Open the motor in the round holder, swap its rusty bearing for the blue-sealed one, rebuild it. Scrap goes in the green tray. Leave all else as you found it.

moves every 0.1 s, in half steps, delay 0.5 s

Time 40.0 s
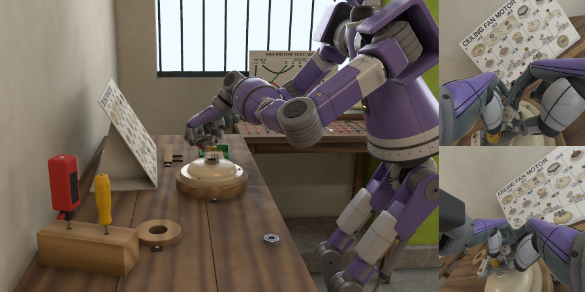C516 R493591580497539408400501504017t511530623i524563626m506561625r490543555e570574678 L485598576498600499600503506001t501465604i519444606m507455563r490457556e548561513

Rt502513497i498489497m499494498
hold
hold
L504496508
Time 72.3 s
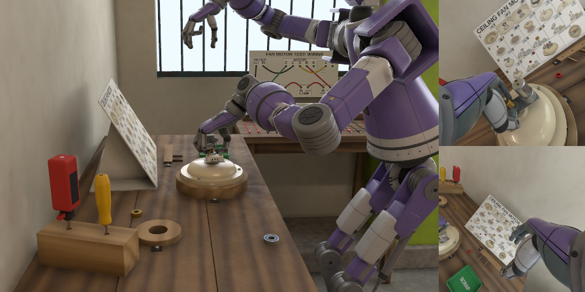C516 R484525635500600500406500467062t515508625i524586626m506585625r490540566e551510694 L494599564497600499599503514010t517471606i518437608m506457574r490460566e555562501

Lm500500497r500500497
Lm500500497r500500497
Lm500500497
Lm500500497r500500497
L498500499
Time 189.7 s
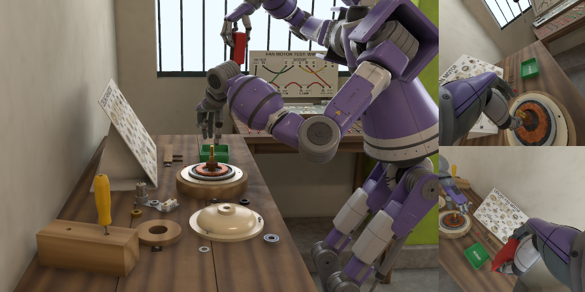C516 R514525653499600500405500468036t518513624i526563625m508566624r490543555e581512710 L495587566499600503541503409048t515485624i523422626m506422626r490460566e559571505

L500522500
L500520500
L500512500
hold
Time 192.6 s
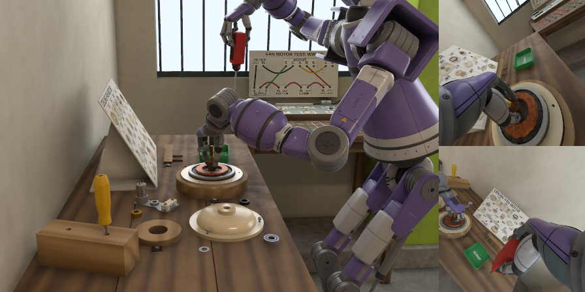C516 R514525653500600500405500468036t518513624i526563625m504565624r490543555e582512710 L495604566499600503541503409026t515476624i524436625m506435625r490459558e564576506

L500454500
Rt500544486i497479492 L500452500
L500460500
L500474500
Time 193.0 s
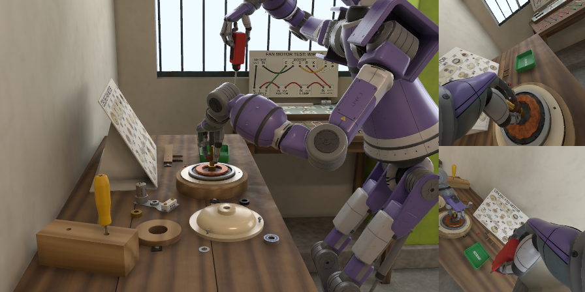C516 R514525653500600500405500468036t518513624i525563626m504565624r490543555e582512710 L495598566499600503541503409026t515476624i524436625m506435625r490458556e563574505

hold
hold
hold
L524504524500502500500
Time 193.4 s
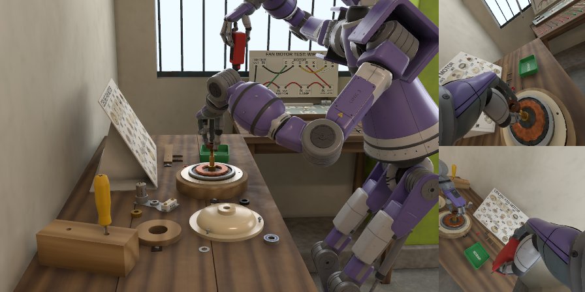C516 R514525653500600500405500468036t517513624i525563626m504565624r490543555e581512710 L495588566499600503541503409026t515476624i524436625m506435625r490457555e559571505

L547508551
L558512575500502500500e514532534
L554512587500504500500
L540514599500504500500
Rt500544486 L521514604500504500500
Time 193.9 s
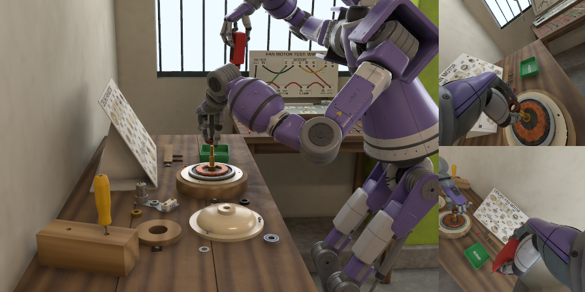C516 R514525653500600500405500468036t517513624i525563626m504565624r490543555e582512710 L495588566499600503541503409026t515476624i524436625m506435625r490457555e559571505

L509516610500504500500e473500565
L504516609502504501500e466490560
L500516608502504501500e472488566
L494516606500504500500
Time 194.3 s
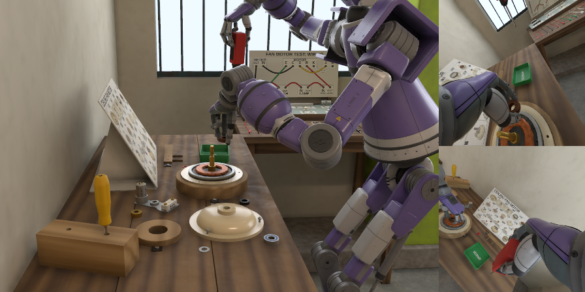C516 R514525653500600500405500468036t517513624i525563626m504565624r490543555e581512710 L506590582499600503538503408026t515476624i524436625m506435625r490457555e561577514

L475514602500504500500
L455514594502504501500e464466576
L446512577502504501500e456450554
L450510555e458446535
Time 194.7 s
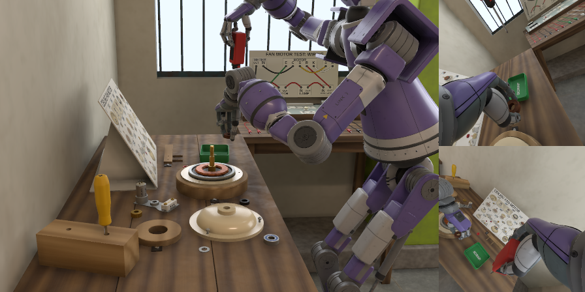C516 R514526653500600500405500468036t516513624i525563626m504566624r490543555e581512710 L508594605499600503536503407026t515476624i524436625m506435625r490457555e554576528

L466504527e474464518
hold
hold
hold
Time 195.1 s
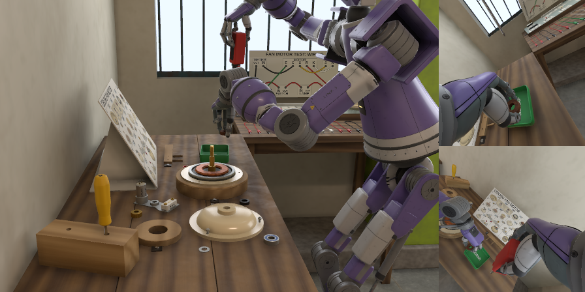C516 R514526653500600500405500468036t516513624i525563626m504566624r490543555e581512710 L502597626499600503533503406026t515476624i524436625m506435625r490457555e547569543

hold
hold
hold
L504524505e496496495
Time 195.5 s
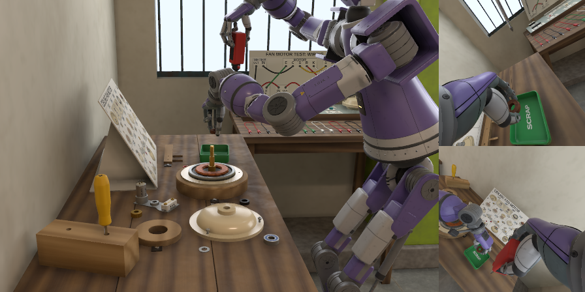C516 R514525653500600500405500468036t516513624i525563626m504566624r490543555e581512710 L497598631499600503532503405026t515476624i524436625m506435625r490457555e544564546

L506550512t502471491i497516495m500513495e495494494
L504570511e495494494
L502574507e496496495
L502562501e497494498
L501548498e497494498
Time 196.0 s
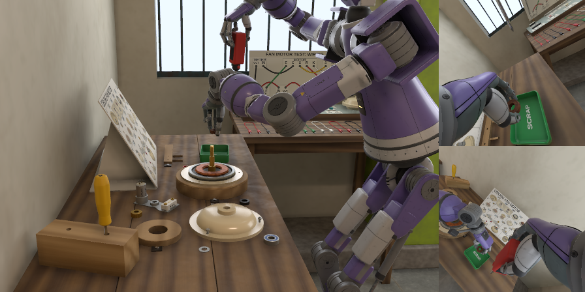C516 R514525653500600500405500468036t516513624i525563626m504566624r490543555e581512710 L496598631499600503532503405026t515476624i524436625m506435625r490457555e543564545

L500532500e496494499
L500524500e497498500
L500512500e500498500
hold
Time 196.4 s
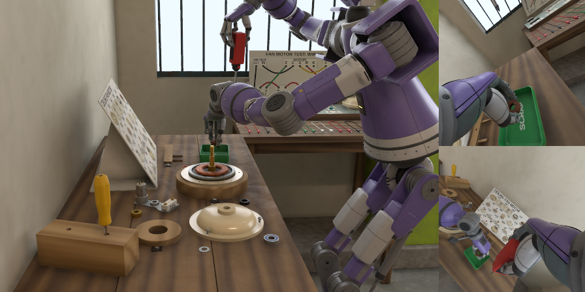C516 R514526653500600500405500468036t516513624i525563626m504566624r490543555e581513710 L497612633499600503532503405026t515476624i524436626m506434625r490457555e542563545

hold
hold
Lt501485497i499508498m500507498
Rt501544486i496479491m502481491 Lt501500500i500501500m500501500
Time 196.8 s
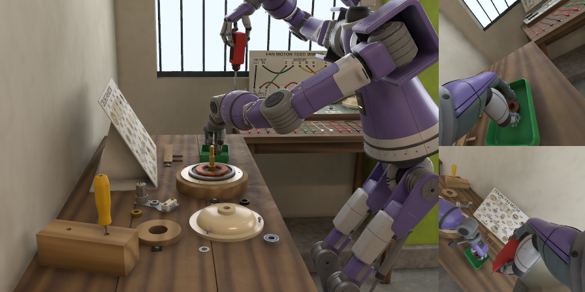C516 R514525653499600500405499468036t516513624i525563626m504566624r490543555e581513710 L497619633499600503532503405026t515476624i524436626m506434625r490457555e542562545

Lt500501500i500499500m500499500
Lt500502500i500498500m500499500
Lt500502500i500498500m500498500
Lt500503500i500498500m500498500
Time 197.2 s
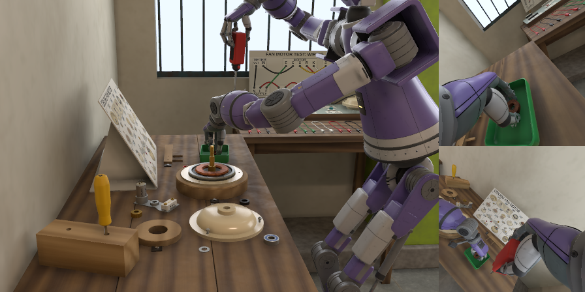C516 R514525653500600500405500468036t516513624i525563626m504566624r490543555e581512710 L497619633499600503532503405027t514477624i524435626m506434626r490457555e542562545

Rt506543487i494480492 Lt500508500i499490499m500492499r500501504
Lt501512500i499488499m500489499r500503506
Rt508543487 Lt501512500i500491499m500492499r500503507
Lt501510500r500501506
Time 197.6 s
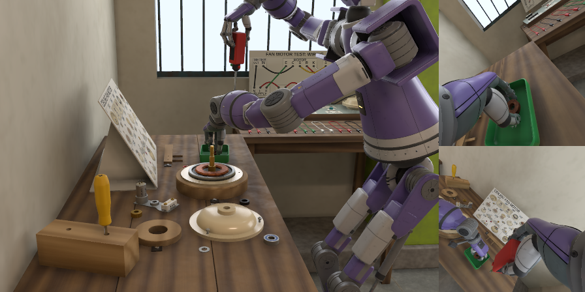C516 R514525653500600500405500468036t513513624i526562625m509567624r490543555e581512710 L497619633499600503532503405031t515478624i524433626m506432626r490457555e542562545

Lr500500505
Lt500504500
L501494498
L501476498t500501500e486480489
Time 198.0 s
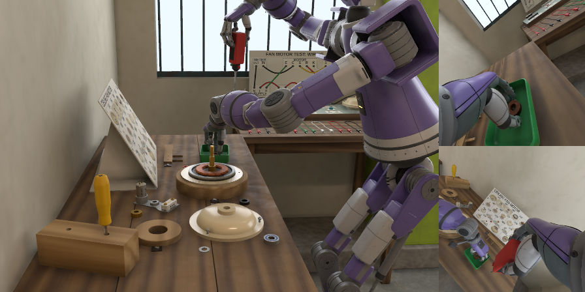C516 R514525653500600500405500468036t514513624i524563625m508567624r490543555e581512710 L497619633499600503532503405051t515487624i524422625m506422625r490460562e542562545

L500460500t500497500e477464484
L500458500t500494500e474460485
L500468500e483468489
hold
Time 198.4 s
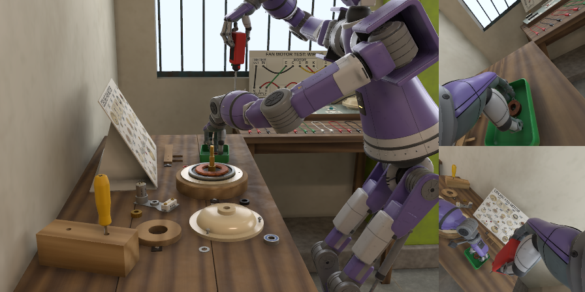C516 R514525653500600500405500468036t516513624i524563626m508566624r490543555e581512710 L497618633499600503532503405055t515491624i524422625m506422625r490460566e542561545

Rt505544486i496478491 L500494500
hold
hold
L505480474500492500500
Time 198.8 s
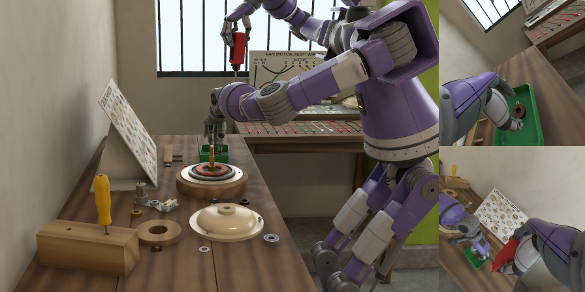C516 R514525653500600500405500468036t516513624i524563626m508566624r490543555e581513710 L497611633499600503532503405050t515487624i524422625m506422625r490460566e537554542

L510458447500486500500
L515440425500480500500
L518434418501478498500
L517428412500476500500
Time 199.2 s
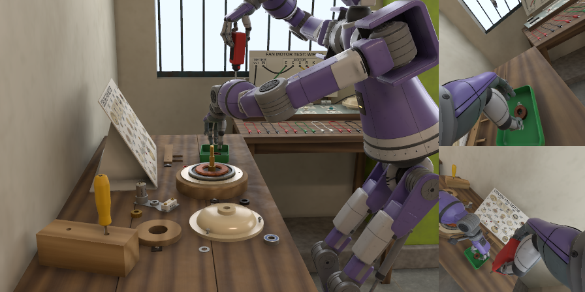C516 R514525653500600500405500468036t518513624i522563625m508565624r490543555e581512710 L497610633499600503532503405049t515486624i524422625m506422625r490460566e537554542

L519432413498476499500e509472413
L518440411498474499500e515472415
L519454403498472499500e523480414
L519472396498470499500e536490411
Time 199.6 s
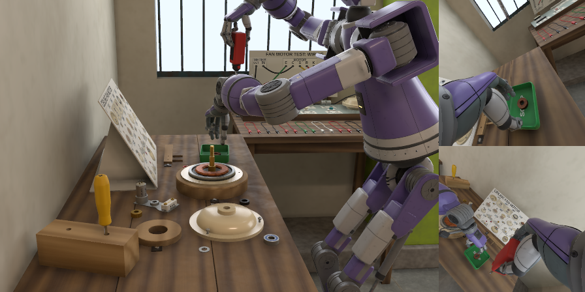C516 R514525653499600500405499468036t518513624i522563625m508565624r490543555e582512710 L501598617498600504546504412049t515486624i524421625m506422625r490460566e537552525

Rt501544486 L523488391500470497500e547496413
L523496391501470498500e557496413
L523500391498468499500e561492418
L521502390498468499500e565488422
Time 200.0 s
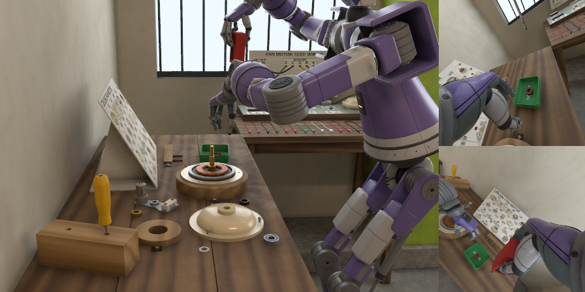C516 R514526653500600500405500468036t518513624i522563625m508565624r490543555e582512710 L504587601497600503561504421049t515486624i524421625m506422625r490460566e540547507

L522502393498470499500
L523502389498470499500
Ri499479492 L521498390500468500500
L523500391498468499500
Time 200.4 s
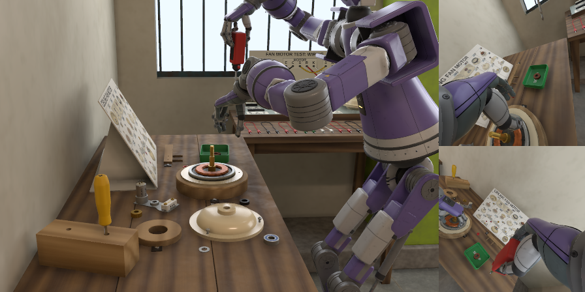C516 R514525653500600500405499468036t518513624i522563625m508565624r490543555e581512710 L509585578497600503577504436049t515486624i524421625m506422625r490460566e552546489

L523502391498468499500
L521502390500470500500
Ri496481493m497481491 L522500393500470500500
L523500389498468499500
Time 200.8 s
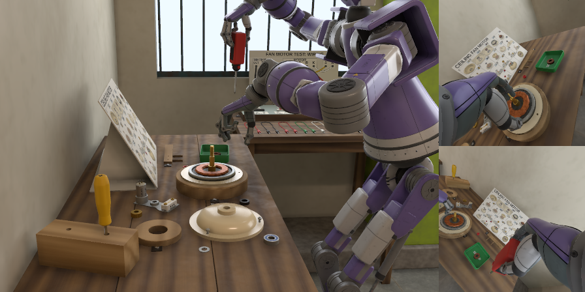C516 R514525653500600500405499468036t517513624i523563625m508565624r490543555e581512710 L513585555496600502589504455049t515486624i524421625m506422625r490460566e568542474

L522502393498470499500
L521508390500470500500
L521518395500470500500
L521532397500470500500
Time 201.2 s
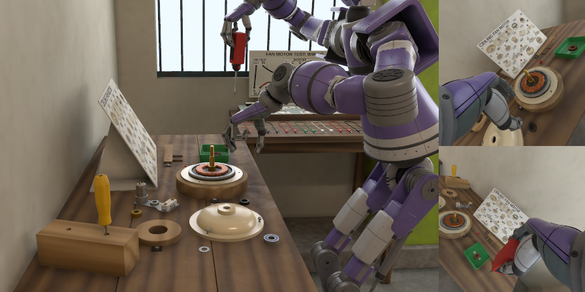C516 R514525653500600500405499468036t517513624i525563626m508565624r490543555e581512710 L518585532496600501597504476049t515486624i524421625m506422625r490460566e587534463

L520544399498470499500
L520548402498472499500
L520548405500472500500
L518544415500476500500
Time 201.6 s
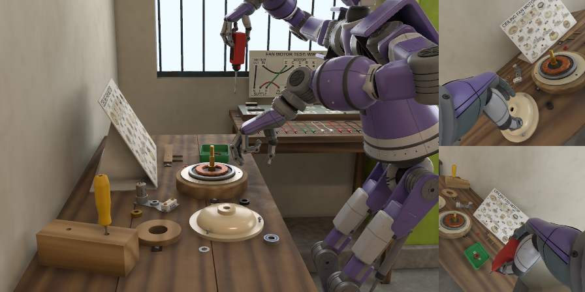C516 R514525653500600500405499468036t517513624i524563626m506565624r490543555e581512710 L523588507496600500600504501049t515486624i524421625m506422625r490460566e604522459

L513534437500482500500
L508520463
L503506487499496502500
hold
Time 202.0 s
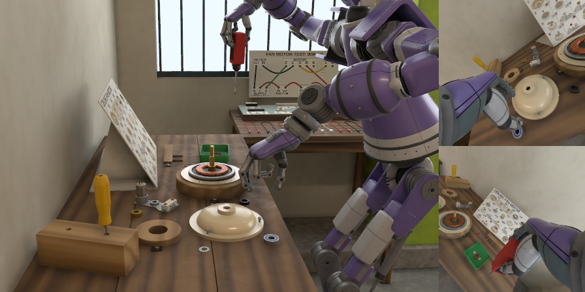C516 R514525653500600500405500468036t517513624i524563626m506565624r490543555e581512710 L527597489497600500598503519049t515486624i524421625m506422625r490460566e612516459

hold
hold
L502526501
L502552504
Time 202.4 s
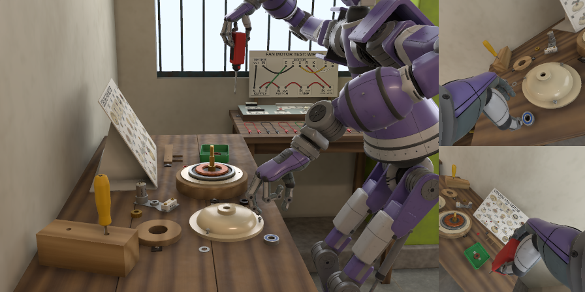C516 R514525653500600500405500468036t517513624i524563626m506565624r490543555e581512710 L529601480496600499596504527049t515486624i524421625m506422625r490460566e613515460

L503566502
L502566501
L502552501
L502534501
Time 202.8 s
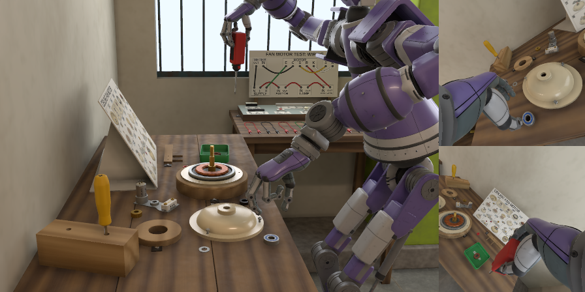C516 R514525653499600500405499468036t517513624i524563626m506565624r490543555e581512710 L529603480496600499596504527049t515486624i524421625m506422625r490460566e612516460

L500522500
L500520500
hold
hold
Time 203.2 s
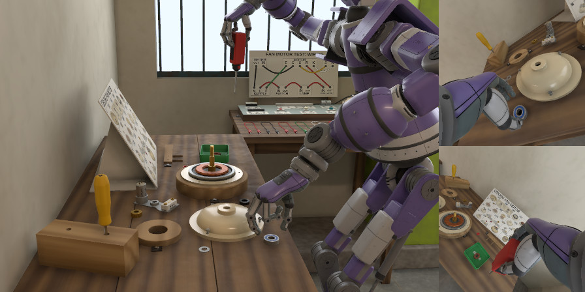C516 R514525653500600500405500468036t517513624i524563626m506565624r490543555e581512710 L529617481496600499596504527049t515486624i524421625m506422625r490460566e608523459

Rt501544486m499482491 Lt500499500
hold
hold
Lt500495500i500505500m500504500
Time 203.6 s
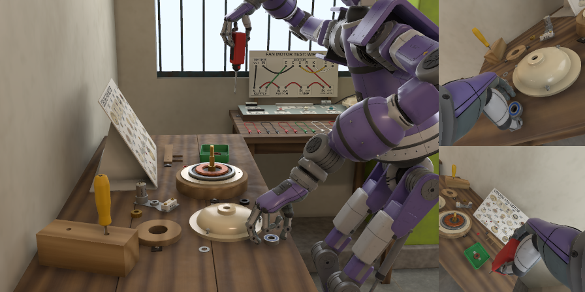C516 R514525653499600500405500468036t517513624i524563626m506565624r490543555e581512710 L529620481496600499596504527049t515486624i524421625m506422625r490460566e606525460

hold
Lm500504500
Lt500496500i500504500m500504500
Lt500496500i500504500m500504500
Li500504500m500504500
Lt500496500i500504500m500504500
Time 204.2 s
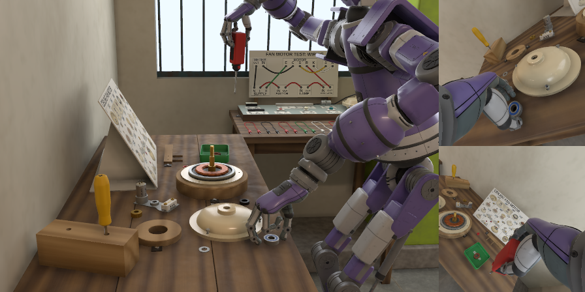C516 R514525653500600500405500468036t517513624i524563626m505566624r490543555e581512710 L529620481496600499596504527042t515482624i524426625m506425625r490460566e606525460

Lt500496500i500504500m500504500
Li500504500m500504500
Lt499496500i500504500m500504500
L500502500t499501500i500502500m500499500
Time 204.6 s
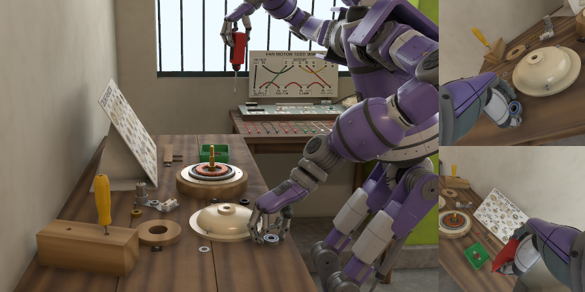C516 R514525653500600500405500468036t517513624i524563626m505566624r490543555e581512710 L529620481496600499596504527034t516479624i524430625m506429625r490460566e606525460

Lt500492498i499502499m500503499r500500499
Lt501484496i498506498m500506497r500500497
Lt502477494i498509497m500510496
Lt502479495r500500497
L500500500i499510498r500500497
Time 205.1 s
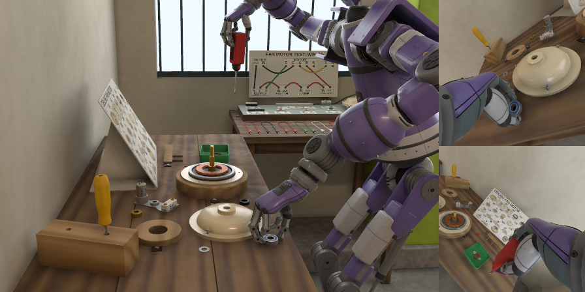C516 R514525653500600500405500468036t517513624i524563626m505566624r490543555e581512710 L529620481496600499596504527030t515478625i524434625m506433625r490460566e606525460

L498498499m500510497
L498496499r500500497
Rt500544486i497480492 L500492500r500499497
L500486500
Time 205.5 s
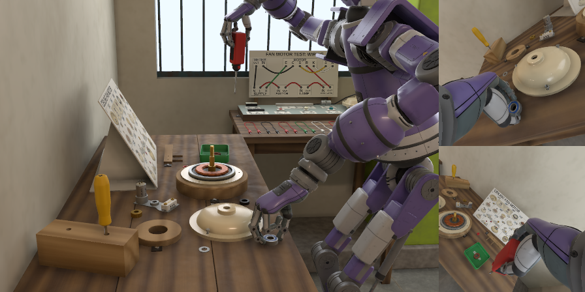C516 R514525653500600500405500468036t517513624i524563626m505566624r490543555e581512710 L529620481496600499596504527027t515475624i524434625m506433625r490460563e606525460

L500480500
L500476500i498510497r500499498
L500480500
Rt504544486 L500490500
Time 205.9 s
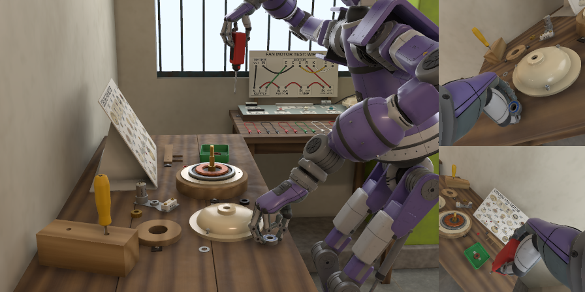C516 R514525653500600500405500468036t517513624i524563626m505566624r490543555e581512710 L529619481496600499596504527027t515475624i524434625m506433625r490460560e607525460

L500496500r500499499
hold
hold
L492478524500502500500
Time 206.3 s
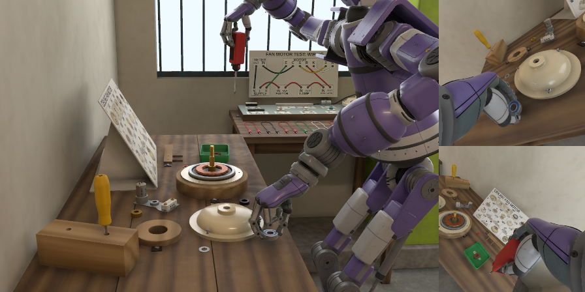C516 R514525653500600500405500468036t514513624i525563625m505566624r490543555e581512710 L529615481496600499596504527027t515475624i524434625m506433625r490458557e608522459

L479454550
L471440571500504500500
L468438581501506498500
L464444589501508498500e456528504
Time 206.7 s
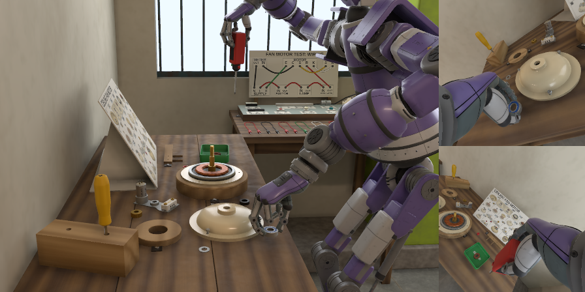C516 R514525653500600500405500468036t515513624i525563625m505566624r490543555e581512710 L529614481496600499596504527027t515475624i524434625m506433625r490457556e608522459

Rt505544486i495480492m500481490 L462454595500508500500e437536510
L459462599499508502500
L459468602500508500500
L458472604500508500500
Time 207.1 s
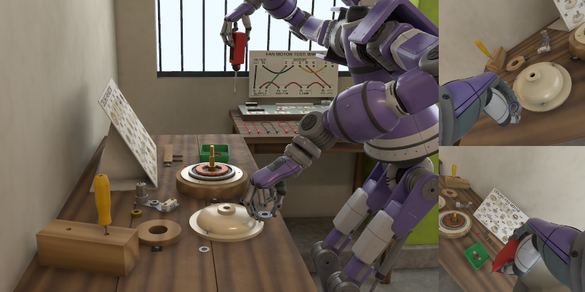C516 R514525653500600500405500468036t515513624i525563625m505566624r490543555e581512710 L525605492496600499597504525027t515475624i524434625m506433625r490457556e605524460

L458472604500506500500
L459474602500506500500
L459472602500508500500e399530559
L460472601500508500500e403520564
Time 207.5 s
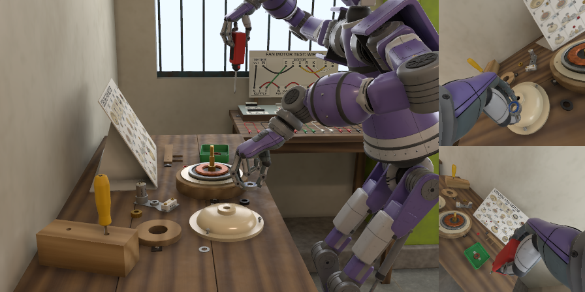C516 R514525653499600500405500468036t516513624i523563626m504565624r490543555e581512710 L517596512496600499598504520027t515475624i524434625m506433625r490457556e590533462

L458468604500508500500e405516574
Rt502544486i498478492m501482492 L459466602500508500500e412510578
L460462598500506500500e421502580
L467466586502506501500e435496571
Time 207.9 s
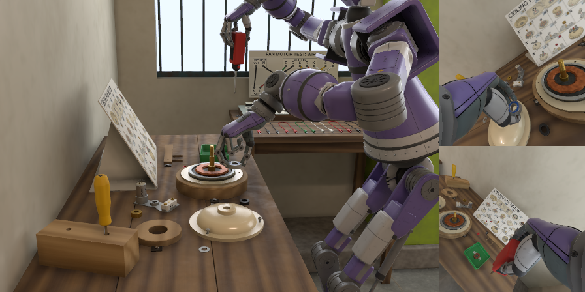C516 R514525653500600500405500468036t517513624i522563626m504565623r490543555e581512710 L507589536497600500599504514027t515475624i524434625m506433625r490457556e570542472

L473470568502506501500
L486486537
hold
L500500500
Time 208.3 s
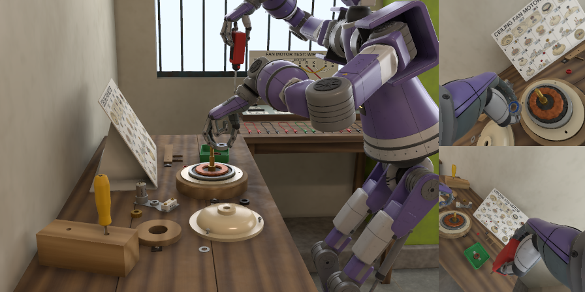C516 R514525653500600500405500468036t517513624i523563626m505566624r490543555e581512710 L499583554497600499600503509027t515475624i524434625m506433625r490457556e551544488

hold
hold
hold
hold
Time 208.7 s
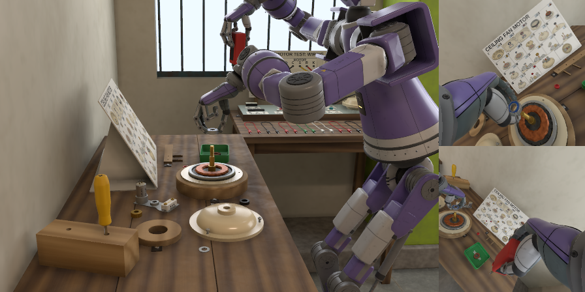C516 R514525653500600500405500468036t516513624i524563626m505566624r490543555e581512710 L495579566497600500600503507027t515475624i524434625m506433625r490457556e545543496

L501524496
L499546494
L501548496
L500534497
L500522500
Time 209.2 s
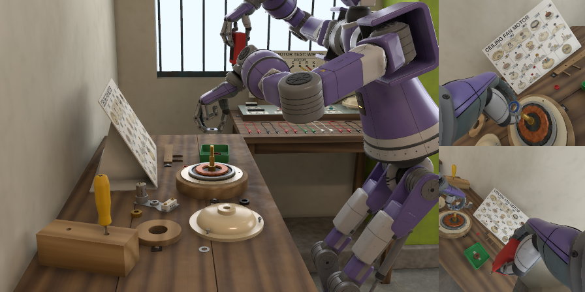C516 R514525653500600500405500468036t516513624i524563626m505566624r490543555e581512710 L494579566496600500600504506027t515475624i524434625m506433625r490457556e545543496

L500516500
L500512500
L500516500
L500530500
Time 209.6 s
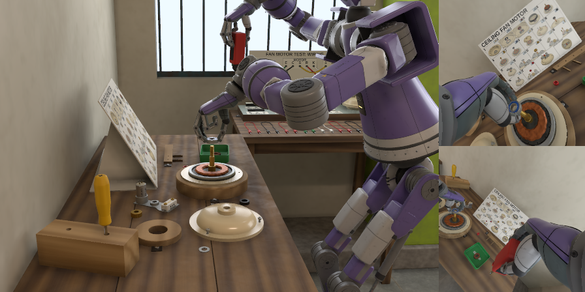C516 R514525653500600500405500468036t516513624i524563626m505566624r490543555e581513710 L494588565497600500600503506027t515475624i524434625m506433625r490457556e547547495

L500544500e506514502
L501548498e508514503
L500540500
L501532498
